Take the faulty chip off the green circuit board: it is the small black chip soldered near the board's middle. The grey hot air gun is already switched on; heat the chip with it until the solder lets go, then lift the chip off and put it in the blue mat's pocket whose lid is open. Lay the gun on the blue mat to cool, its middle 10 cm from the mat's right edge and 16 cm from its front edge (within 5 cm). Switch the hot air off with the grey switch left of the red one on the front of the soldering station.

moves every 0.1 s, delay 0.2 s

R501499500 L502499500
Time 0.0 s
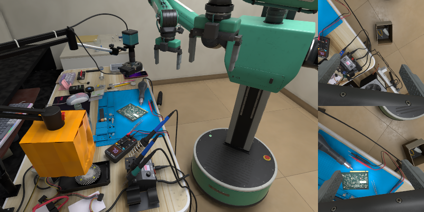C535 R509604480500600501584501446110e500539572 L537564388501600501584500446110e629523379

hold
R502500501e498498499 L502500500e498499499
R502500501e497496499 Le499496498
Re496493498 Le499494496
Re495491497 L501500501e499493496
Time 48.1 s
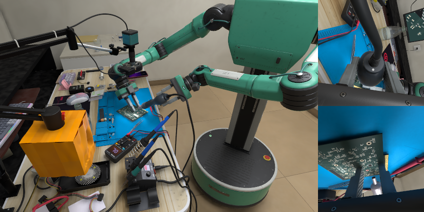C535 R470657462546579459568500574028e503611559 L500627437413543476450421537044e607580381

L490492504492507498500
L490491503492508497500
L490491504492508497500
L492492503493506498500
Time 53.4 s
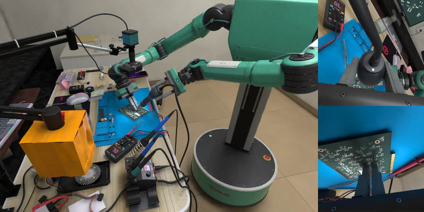C535 R470657462546579459568500574004e503611559 L494619438413545483454434559044e603566381

R497489504 L510486493e505488493
R496489506 L509487494e505489493
L506491496
L503495499
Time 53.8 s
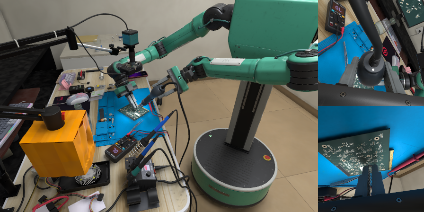C535 R469654464546579459568500574004e502610559 L497615436413545483454434559044e604563379

R500498500
hold
hold
R502499501
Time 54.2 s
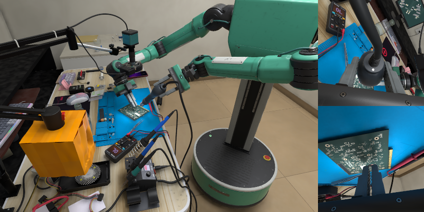C535 R468653464546579459568500574004e502609560 L497614435413545483454434559044e605561378

R502498501500502500500 L507498499
R501497502500507500500 L516497498
R500496504500514500500 L528495495
R500495506500521500500 L539493492
R500494508499525500500 L546494489
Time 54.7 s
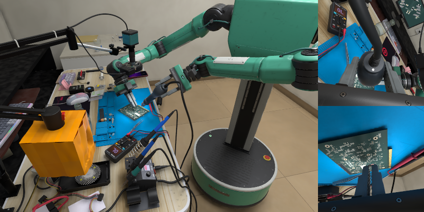C535 R468653464544579457571499571004e502609561 L500614434413545483454434559044e607561376

R499494509499528500500 L548496486499501500500
R499494508500529500500 L548497483e533491475
R499494507500529500500 L547498480499501499500e535492477
R501494506500528500500e529512513 L547499480499501499500e538493477
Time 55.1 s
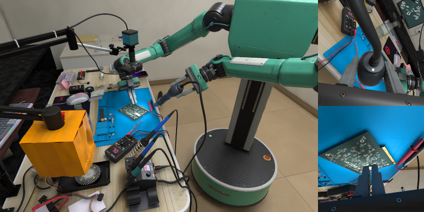C535 R467651468527579444590500543004e511611571 L517612430412545483455434560044e618560367

R504495505500529500500 L547499479499501499500
R508497503500529500500 L547500480499501499500
R510496500500529500500 L544499481499501499500
R511496499500529500500 L538499484499501500500
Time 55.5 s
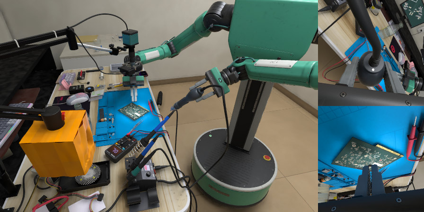C535 R467649470502579439600499502004e523616577 L537612422413546484455435561044e634557357

R511496499499529500500 L529499487499501500500
R512496497499529500500e528530483 L518499492e517495495
R512497493500529500500e525534473
R512497485501529500500
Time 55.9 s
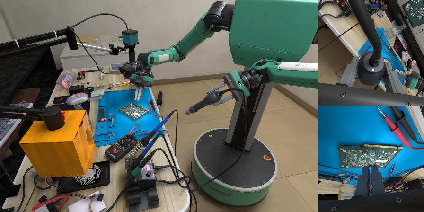C535 R471648470476579443592500461004e535623577 L552612415413547485455436562044e650556351

R513497477500529500500
R512496470500529500500
R511496464500528500500
R505496459500525500500
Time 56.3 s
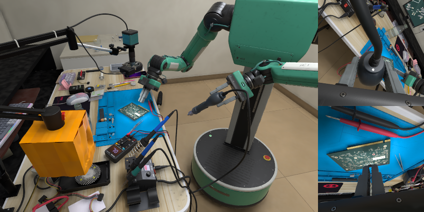C535 R476648464455579458568500427004e544638563 L553612414413547485455437563044e651555350

R497497457500521500500
R487497455500517500500
R479498455500513501500
R472499454500510501500
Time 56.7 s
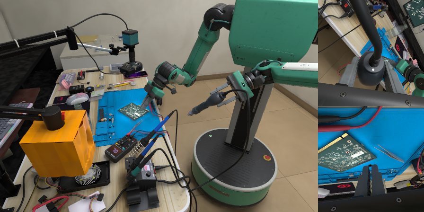C535 R478646448443579477537500407004e544649533 L553612414413547485455436563044e651555350

R468500454500508500500
R464500457500506500500
R460500463500503499500e474483459
R455500471e471481469
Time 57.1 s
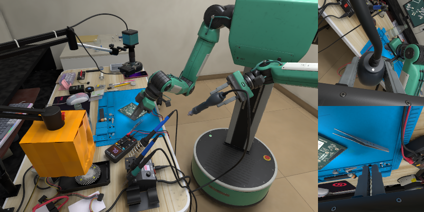C535 R467647428440579487521500402004e538648508 L553612414413547485455436563044e651555351

R453500481499498498500
R459501488500497498500
R469500494500497499500
R482500497
